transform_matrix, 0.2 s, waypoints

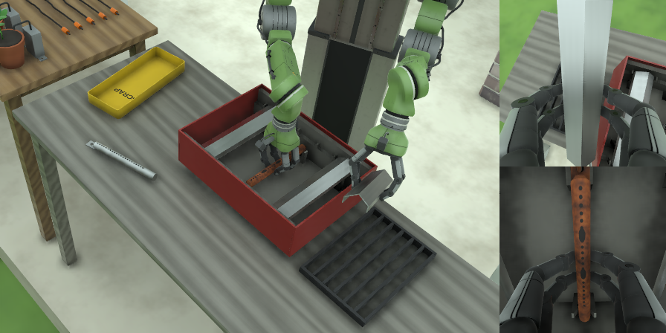R 374 -59 76, 0 0 -100, -41 -91 0, 14, tips 18 -14 146, 18 16 146, -18 16 146, -18 -14 146. L 504 199 244, 50 0 -86, -11 -99 -6, 49, tips 18 32 146, 18 -33 146, -18 -33 146, -18 32 146. Base. Camera 1490 209 1263, -66 -20 -73, -37 92 8
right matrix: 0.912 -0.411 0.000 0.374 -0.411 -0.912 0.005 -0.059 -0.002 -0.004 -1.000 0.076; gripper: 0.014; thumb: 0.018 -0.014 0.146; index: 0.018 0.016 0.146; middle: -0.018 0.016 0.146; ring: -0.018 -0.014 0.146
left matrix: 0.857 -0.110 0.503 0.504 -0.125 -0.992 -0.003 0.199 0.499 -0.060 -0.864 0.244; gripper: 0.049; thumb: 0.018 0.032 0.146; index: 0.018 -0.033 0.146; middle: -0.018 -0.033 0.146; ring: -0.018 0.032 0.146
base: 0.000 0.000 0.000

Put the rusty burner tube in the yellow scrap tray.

right matrix: 0.911 -0.412 0.001 0.374 -0.412 -0.911 0.005 -0.059 -0.001 -0.005 -1.000 0.088; gripper: 0.000; thumb: 0.018 0.019 0.126; index: 0.018 -0.029 0.116; middle: -0.018 -0.029 0.116; ring: -0.018 0.028 0.117
left matrix: 0.857 -0.110 0.504 0.504 -0.125 -0.992 -0.003 0.199 0.500 -0.060 -0.864 0.245; gripper: 0.034; thumb: 0.018 -0.002 0.133; index: 0.018 0.016 0.122; middle: -0.018 0.016 0.122; ring: -0.018 -0.016 0.122
